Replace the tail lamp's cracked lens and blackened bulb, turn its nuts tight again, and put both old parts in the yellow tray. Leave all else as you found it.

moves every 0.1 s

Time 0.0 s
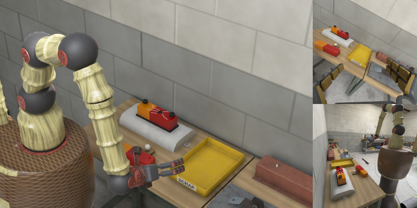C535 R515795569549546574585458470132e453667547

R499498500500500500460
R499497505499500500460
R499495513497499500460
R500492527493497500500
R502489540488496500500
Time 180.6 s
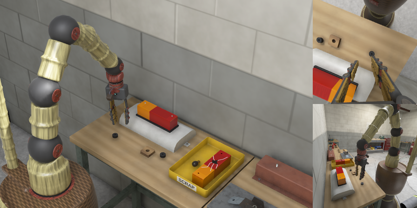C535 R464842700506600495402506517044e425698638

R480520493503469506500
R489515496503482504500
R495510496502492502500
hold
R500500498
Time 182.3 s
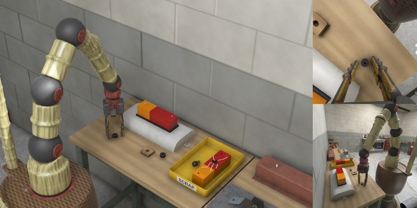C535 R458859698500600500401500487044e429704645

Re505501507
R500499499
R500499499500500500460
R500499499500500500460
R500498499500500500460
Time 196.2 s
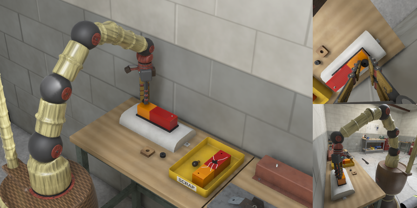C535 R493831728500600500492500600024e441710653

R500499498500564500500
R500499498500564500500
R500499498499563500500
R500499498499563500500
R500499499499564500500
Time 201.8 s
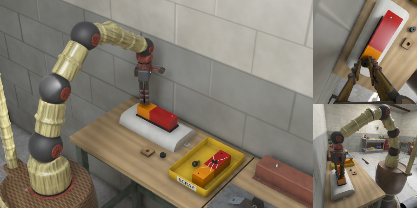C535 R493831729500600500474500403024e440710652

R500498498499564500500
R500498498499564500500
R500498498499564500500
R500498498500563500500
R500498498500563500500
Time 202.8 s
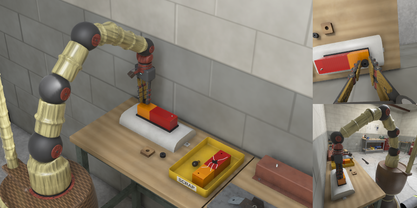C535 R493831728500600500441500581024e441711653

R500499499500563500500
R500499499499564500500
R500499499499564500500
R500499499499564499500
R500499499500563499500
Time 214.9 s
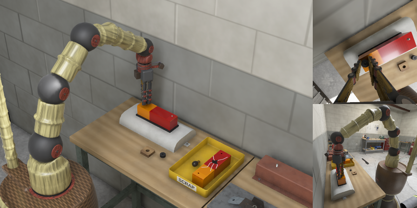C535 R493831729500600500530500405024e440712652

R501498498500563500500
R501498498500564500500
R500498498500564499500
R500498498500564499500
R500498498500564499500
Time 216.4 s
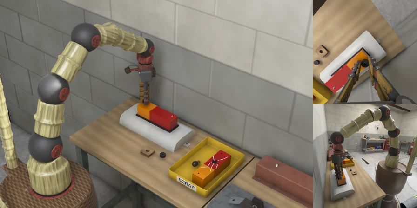C535 R493832728499600500491500600024e440712652

R500498499499564499500
R500498499500564500500
R501498499500565500500
R501498498500565500500
R501498497500565499500
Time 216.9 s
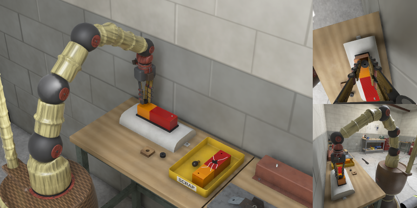C535 R493832729499600501585500553024e440712652

R501498497499566499500
R500498497499563500500
R501498499500541500500
hold
R500498497500504499500
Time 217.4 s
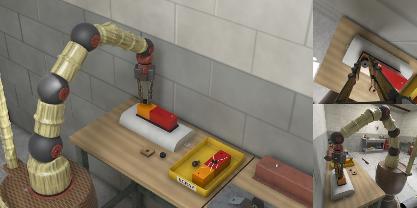C535 R493831729500600501599500487023e440712652

Re504500507
hold
hold
R500498497500500500512
hold
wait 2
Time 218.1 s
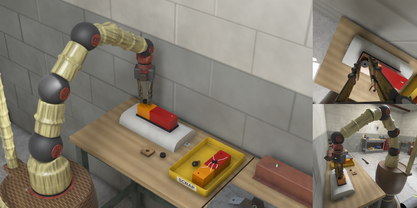C535 R493831729500600501599500486025e440711652

hold
hold
hold
hold
hold
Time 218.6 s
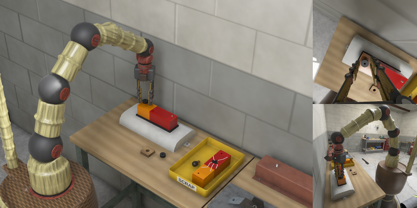C535 R493831728500600501599500486036e440711652

hold
R500498499500480500500
R500498499500460500500
R500499499500450500500
R500499498500449500500
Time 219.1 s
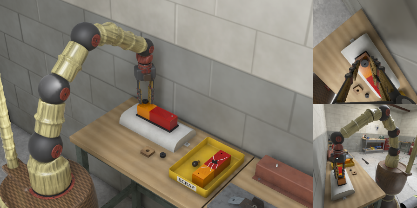C535 R493832729500600500592500538036e440711652

R500498498500449500500
R500498498500449501500
R500498498500449501500
R500499498500448500500
R500498498501448500500
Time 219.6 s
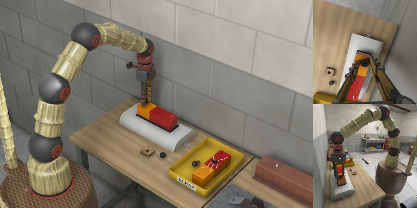C535 R493832728500600500526500597036e440711653

R499498498500452500500
R500498499500469500500
hold
hold
R500498498500500500464
hold
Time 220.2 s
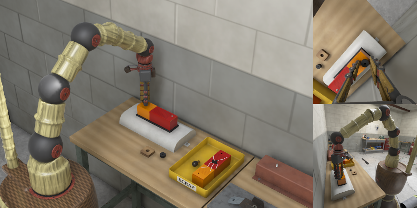C535 R493831728500600500490500599036e440711653

hold
hold
hold
hold
hold
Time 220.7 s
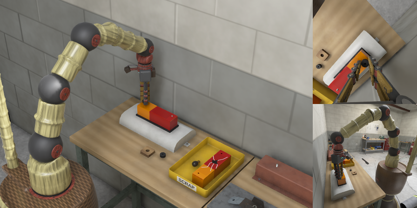C535 R493831728500600500490500599025e440711653

hold
hold
hold
hold
hold
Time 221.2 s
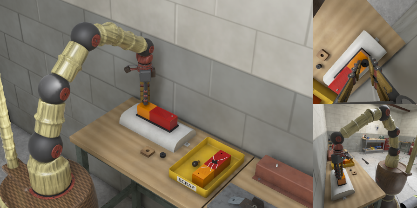C535 R493831728500600500490500599024e440711653

R500498499500525500500
R500498499500550500500
R500498499500564500500
R501498498500565499500
R501498498500567499500
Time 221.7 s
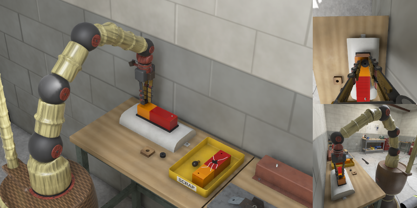C535 R493831728500600500570500572025e440711652

R500498499500566499500
R501498498500566500500
R501498497500561500500
R500498499500540500500
R501498498500517499500
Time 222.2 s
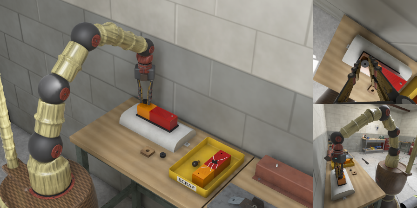C535 R493831729500600500599500489024e440711652

hold
hold
R500498497499501500512
hold
hold
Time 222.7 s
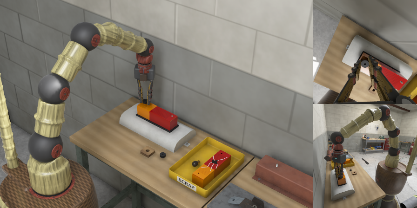C535 R493831729500600500599500488023e440711652

hold
hold
hold
hold
R500499500
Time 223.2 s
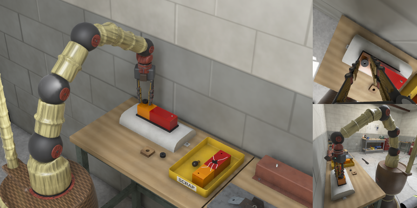C535 R493831728500600500599500487036e440711652

hold
hold
hold
R500493498501499500500
R501488496501497500500
R503484489500490500500
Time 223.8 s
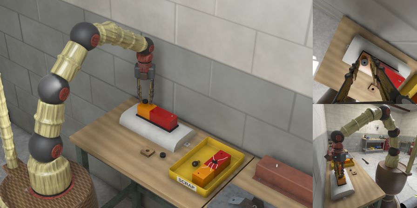C535 R493829728500600500600500490036e440711651

R505484481500481500508
R509486471500469500500
R511491462500459500500
R513495456500453500500
R514497455500451501500
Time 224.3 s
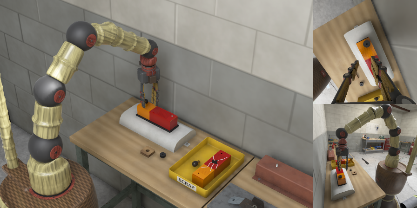C535 R498824711500600501585499552044e439705641

R514497454500450501500
R514499455500449500500
R513502456500449500500
R512507457499449500500
R512515459499449500500
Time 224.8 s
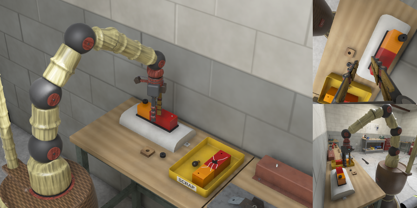C535 R506827689499600501513500599044e439702631

R512520461500449499500
R511524462500449500500
R511525463500450500500
R511527464499451499500
R510526466500454499500
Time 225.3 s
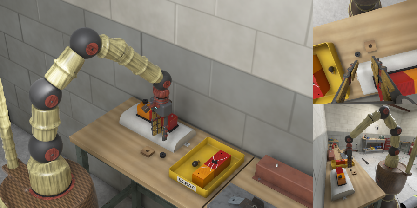C535 R512840670500600500432500573044e444704626

R507524472500462500500
R505521480500472500500
R503515488499484499500
R501509495500493499500
R500502499500498499500
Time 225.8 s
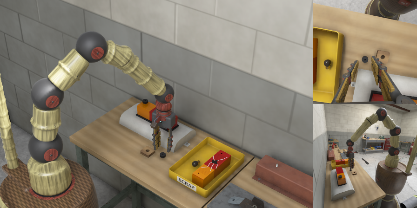C535 R514849663499600500411500545044e449707625

R499500499
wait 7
R499498500
hold
hold
R499499500
hold
hold
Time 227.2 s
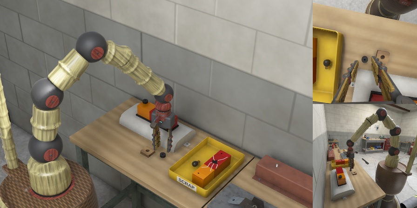C535 R514849663500600500411500545044e449707626

R499503499
R499508499
R499515499
R500519499
R499518499
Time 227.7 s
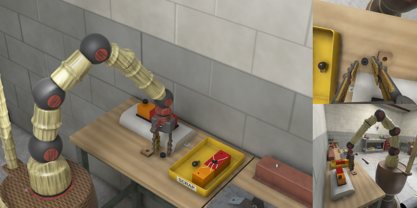C535 R514857663500600499411500545044e452710627

R499512499
R499505500
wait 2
R500498499500500500460
R500499499500500500460
R500499499500500500460
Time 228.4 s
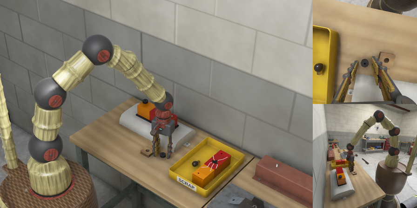C535 R514859663500600500411500545044e454711628

hold
hold
R499498499500500500460
R499498499500500500464
hold
